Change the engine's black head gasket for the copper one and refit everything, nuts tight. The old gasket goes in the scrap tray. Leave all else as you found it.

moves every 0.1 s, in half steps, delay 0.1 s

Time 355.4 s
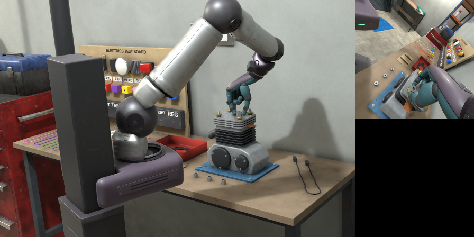C516 R538612654500600500414500551007t515531624i515561626m507543574r490540566l479539560e522527573

R499498498499620498500i501495498r500500499e404426467
R499498496499644498500t501511497i502488496m500500497r500500497l500500498
R499500496500650500500t503518494i503482493l500500497
R501500496500654500500m500500497r500500497
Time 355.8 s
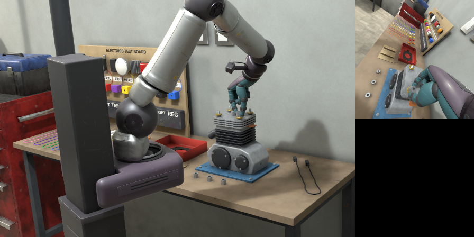C516 R538612654500600499460501592005t514531624i516559625m507543573r490540565l479539559e510517569

R501500496500638500500t504519493i503482493m500500497r500500497l501500497
R499500496501614498500t504518494m500500497r500500497
R499500496501590498500m500500497r500500497l501501498
R499498496501576498500m500500497r500500497l500500498
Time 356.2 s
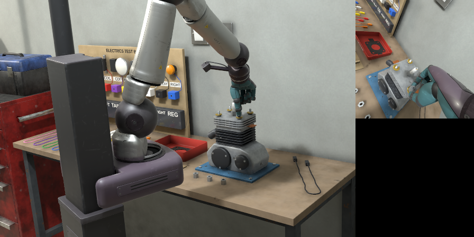C516 R538612654499600499531501595004t514533624i516559625m507544569r490540561l479539555e489507573

R497500497499568498500
R497500497500564500500t503517494i503483494m500500497r500501497l500500498e437490542
R497498497500560500500
R497498497500556500500m500500497l500501498e455496535
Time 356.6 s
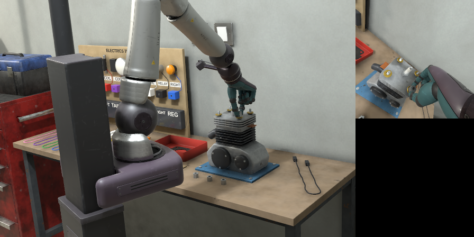C516 R538612654500600500564501577004t515533624i516559625m507544566r491540558l479540553e477504581

R497498497499556498500t503515495i503483494m500501498r499501499
R498498499499556498500l500501499
R498500499499564498500t502514496i502484495m500501499r499501499l500501499
R498500499499576498500t502513496r500502499
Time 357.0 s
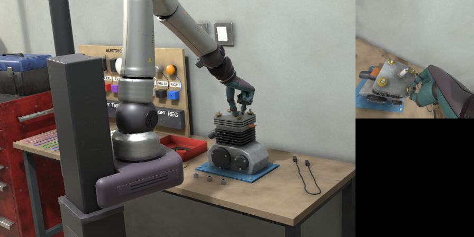C516 R538612654499600500584501554004t515533624i516560625m507545563r490541557l478541551e471504586

R498498499499588498500i502485495e482508548
R499498498498604499500t502510497i502487495l500501500
R499498498498624499500t502508498i502489496
R498500499498640499500t502508498i502490497
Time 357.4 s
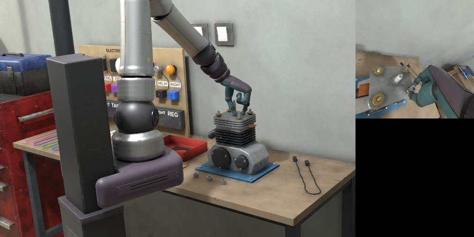C516 R538612654499600500600501508005t515532624i516560625m507545563r490543556l478542551e467505593

R498498499498648499500t502511497i502489497e501546620
R496498499498652499500t502513496i502488496
R496500499498652499500
R496500501498654501500t502511497i501490497
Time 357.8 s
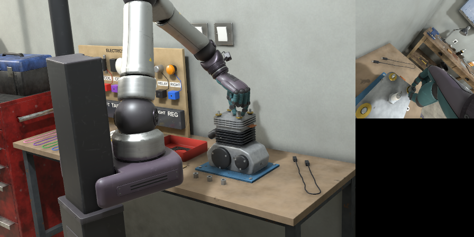C516 R538612653500600501575501434005t515532624i516559625m507545563r490543556l478542551e468511610

R496500501498652501500t502510497
R498498501498628501500i501491497
R498498501498582501500t502509497i501491497
R498498501501540502500t502508498i501492497
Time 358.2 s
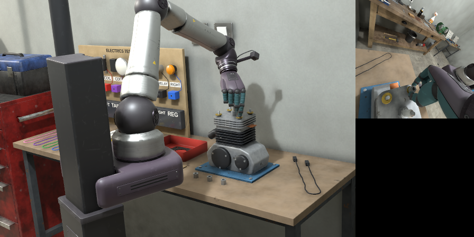C516 R538612654501600500507500400005t515532624i516560626m507545563r490543556l478542551e474521626

Ri501491497
Rt503510497i502489496
Rt502513496i502486495
R499500498500500500500t502510497i502489496
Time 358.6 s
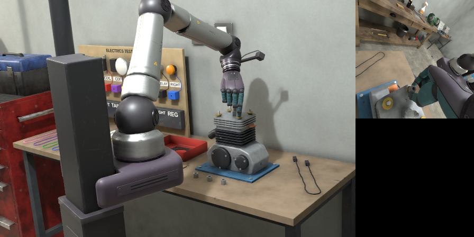C516 R537612654500600500496500400005t516533624i516560625m507545563r490543556l478542551e476523628

Rt500503499i500496499
R499498498500498500500t500498500i500501500
R499498498500494500500t500496500i500503500
R499498498500482500500t500495500i500505500
R499500496500446500500t500495501i500507500m500498503r500498504l501498502
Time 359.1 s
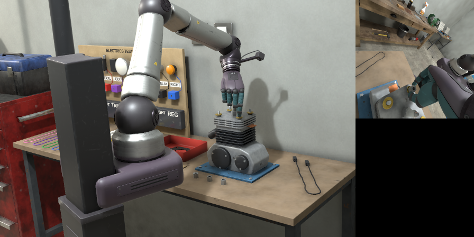C516 R537612654500600500498500400009t516530624i515563625m507545563r490543556l478542551e476523628

R499498496500408500500t500497500i500505500m500497505l500499503
R499498496500378500500m499499509r500498507l500499504
R499498496500364500500m499500506r500500504l500499503
R499498498500358500500r500500504l501498504
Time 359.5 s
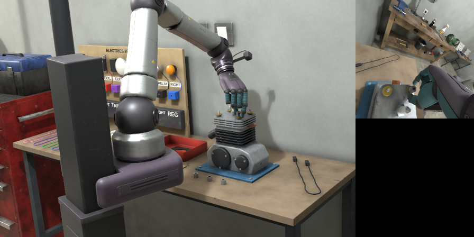C516 R538612654500600500544500410014t515526624i516568625m506543570r490541562l478541554e471518623

R499498498500356500500m500500502r500500502
R498498499500356500500m500500502r500499503l501499503
R498498499502358499500r500500502
R498498499502366499500m500501502r500500501
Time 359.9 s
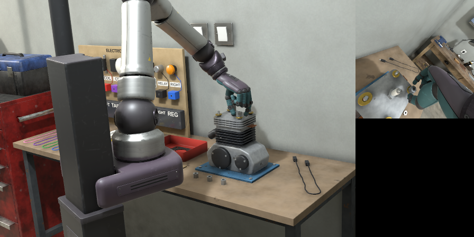C516 R538612654499600499594501467015t515526624i516569625m506543573r490540565l479539558e466509607

R497498497502376499500
R497498497502392499500
R499498496501412498500
R501498498501430498500
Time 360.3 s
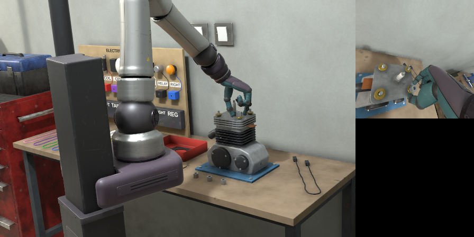C516 R537613654499600499594501533015t515526624i516569625m506544574r490541566l479539559e467505592

R501498498502440499500
R501498498502444499500
R501498498502446499500
R501496498502446499500
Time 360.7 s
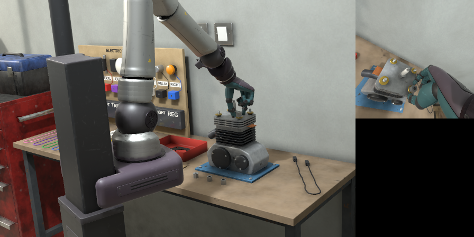C516 R537613654499600500578501563015t515526624i516569625m506544574r490541566l479539559e471504586

R501498498500444500500e546504463
R501496498502444499500
R499498498502442499500
R499498498502438499500
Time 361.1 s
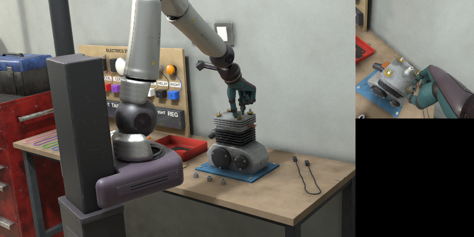C516 R538613654500600499556501583015t515526624i516569625m506544574r490541566l479539559e478504580

R499498498502416499500
R500496500502392499500
R500496500502370501500
R502496499502360501500
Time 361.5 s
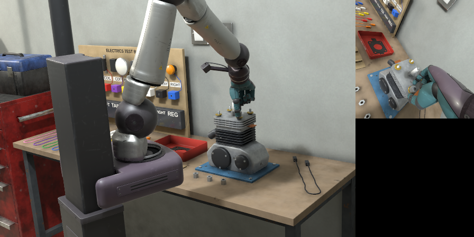C516 R537613654500600499513501599015t515526624i516569625m506544574r490541566l479539559e490507573

R501498496502356501500
R501500496502356499500
R498500494500356500500e610580541
R499502496500364500500t500503501i500495500
